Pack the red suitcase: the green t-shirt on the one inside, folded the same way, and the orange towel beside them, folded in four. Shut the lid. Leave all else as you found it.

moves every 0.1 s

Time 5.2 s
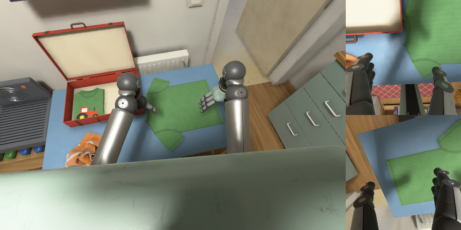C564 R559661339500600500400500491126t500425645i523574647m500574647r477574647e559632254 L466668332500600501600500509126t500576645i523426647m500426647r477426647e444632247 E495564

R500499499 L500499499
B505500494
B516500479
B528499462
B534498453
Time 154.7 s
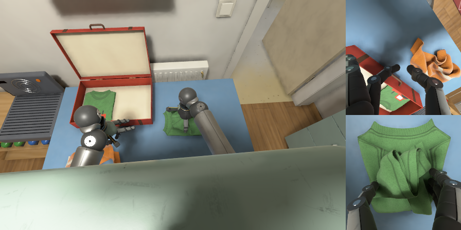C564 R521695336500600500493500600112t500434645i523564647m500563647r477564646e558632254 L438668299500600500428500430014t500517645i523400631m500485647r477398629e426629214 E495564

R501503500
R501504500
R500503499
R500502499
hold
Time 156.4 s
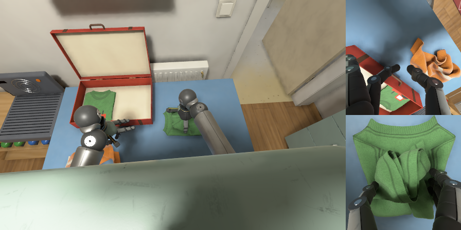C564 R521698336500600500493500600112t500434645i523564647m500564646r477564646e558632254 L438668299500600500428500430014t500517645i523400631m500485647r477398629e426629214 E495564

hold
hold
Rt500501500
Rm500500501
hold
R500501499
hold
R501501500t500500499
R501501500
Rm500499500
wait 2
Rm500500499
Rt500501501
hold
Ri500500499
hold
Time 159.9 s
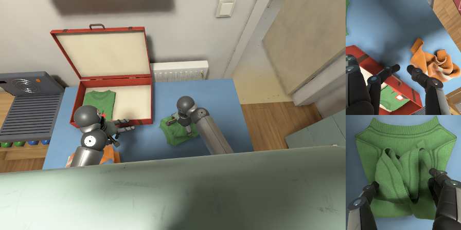C564 R519698328500600501449500586112t500435645i523564647m500565647r477564646e560633249 L438668299500600500428500430014t500517645i523400631m500485647r477398629e426629214 E495564

R498501490500488500500
R498501490500488500500t500499500m500497501r500499500
R498501490499490500500
R498501490499491500500
R499501491499492500500m500498500
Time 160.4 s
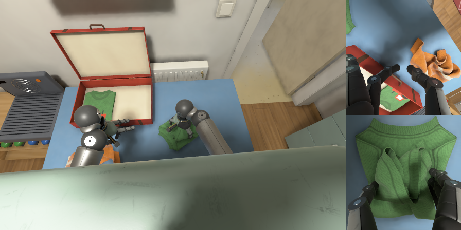C564 R518698323500600500433500574112t500434645i523564647m500564647r477564647e561633246 L438668299500600500428500430014t500517645i523400631m500485647r477398629e426629214 E495564

R499501493500492500500
R499501495m500498500
R500501496499498500500
hold
R500501498
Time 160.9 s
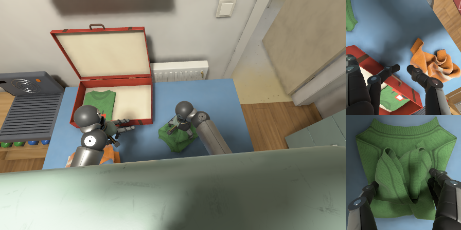C564 R517698321500600500427500568112t500434645i523564647m500564647r477564647e561633245 L438668299500600500428500430014t500517645i523400631m500485647r477398629e426629214 E495564

Rt500500499
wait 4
Rt500500501
Rm500499500
R500501497500497499500t500501501
R499501495500494499500
R499501493500493500500
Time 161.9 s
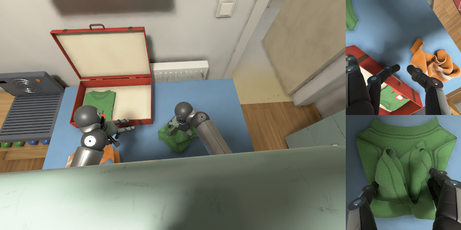C564 R517698320500600501423500564112t500434645i523564647m500564646r477564647e562633245 L438668299500600500428500430014t500517645i523400631m500485647r477398629e426629214 E495564

R499501492499492500500
R499501492499490500500m500499501
R498501492500489500500
R498501491500488500500
R499501490500487500500
